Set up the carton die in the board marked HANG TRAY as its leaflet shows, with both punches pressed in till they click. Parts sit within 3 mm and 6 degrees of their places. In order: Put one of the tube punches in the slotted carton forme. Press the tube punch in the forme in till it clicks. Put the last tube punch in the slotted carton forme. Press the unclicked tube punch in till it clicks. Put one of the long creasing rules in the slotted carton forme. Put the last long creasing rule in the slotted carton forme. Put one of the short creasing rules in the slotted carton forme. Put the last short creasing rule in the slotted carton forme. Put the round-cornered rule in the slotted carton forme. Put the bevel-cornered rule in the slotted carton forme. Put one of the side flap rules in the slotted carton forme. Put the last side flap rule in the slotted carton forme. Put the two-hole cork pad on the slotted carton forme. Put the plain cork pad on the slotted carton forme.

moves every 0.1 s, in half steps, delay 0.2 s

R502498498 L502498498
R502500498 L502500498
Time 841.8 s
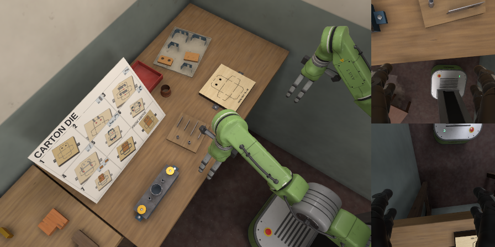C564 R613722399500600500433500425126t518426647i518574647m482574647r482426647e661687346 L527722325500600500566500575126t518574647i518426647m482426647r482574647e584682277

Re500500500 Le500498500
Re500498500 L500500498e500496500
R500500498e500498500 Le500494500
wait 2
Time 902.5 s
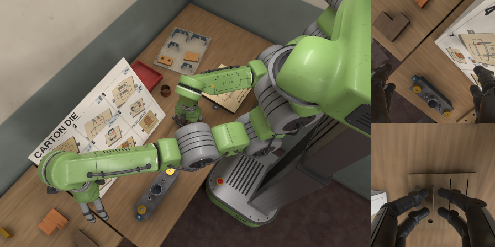C564 R499735364497600502589504454013t519486647i518515646m482515647r482485647e573679391 L432703291500600500482500598126t518574647i518426647m482426647r482574647e505657311

hold
hold
Rt500503500i500498501m500497500r500503500
Rt500505500i500496501m500495500r500505500
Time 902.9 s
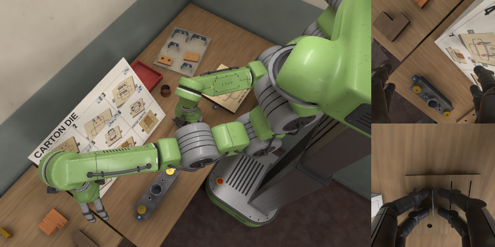C564 R499737364497600501589503454013t519486647i518515646m482515647r482485647e573680391 L433703291500600500482500598126t518574647i518426647m482426647r482574647e505657311

Rt500505500i500496500m500494500r500505500
Rt500505500i500494500m500494500r500505500
Rt500505500i500494500m500494500r500505500
Rt500505500i500495500m500495500r500506500
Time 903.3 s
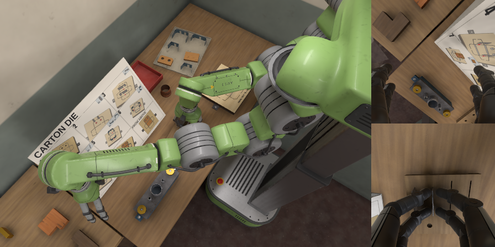C564 R499737364497600501589503454005t519491647i518512647m482510647r482490647e573680391 L432703291500600500482500598126t518574647i518426647m482426647r482574647e505657311

R502498500t500501499i500498499m500498499r500502499
R502486500t500510494i500486492m500484491r500514492
R504474501t500519489i500473483m500472482r500526483
R505462505t500524485i500467477m500465475r500534476
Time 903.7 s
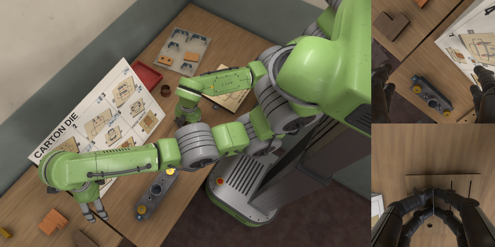C564 R499736364497600501589503455000t519493647i518508647m482507647r482493647e573680391 L432703291500600500482500598126t518574647i518426647m482426647r482574647e505657311

R512456510500498500500i500468479m500466477r500533478
R531456530500486498500
R552464550503470496500i500468479m500467478
R565480565503454494500t500522487
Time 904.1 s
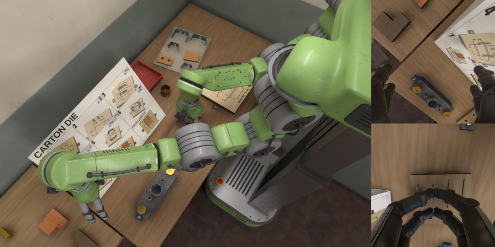C564 R500729365497600501589503455000t519496645i518506645m482505646r482495645e574677392 L432703291500600500482500598126t518574647i518426647m482426647r482574647e505657311

R570494572503446492500
R568500572501440492500
R565500567502438490500e553496524
R563500565502438490500e547506521
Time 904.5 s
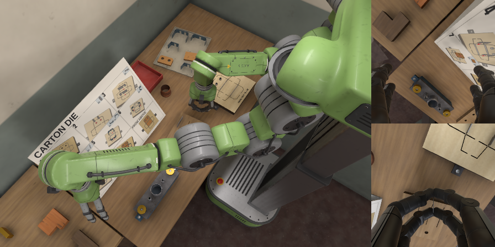C564 R513724378499600502599501484000t519496645i518506645m482505646r482495645e586675398 L433703291500600500482500598126t518574647i518426647m482426647r482574647e505657311

R560502562500438490500e546510517
R562502562500438490500e546506515
R565500565500438490500e549502511
R568502570498438489500e551502509
